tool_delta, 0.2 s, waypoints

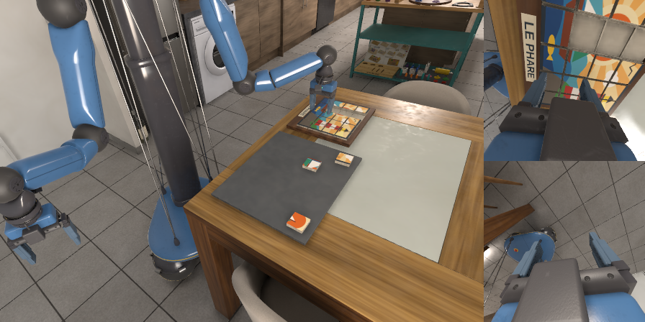R -522 597 421, 0 100 0, -87 0 -49, 94. L 284 632 1076, 0 100 1, 80 0 -60, 66. Base. Camera 1452, -5 64 77, 100 8 0

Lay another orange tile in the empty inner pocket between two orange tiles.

R500500500 L441520499500499500500 B500500500
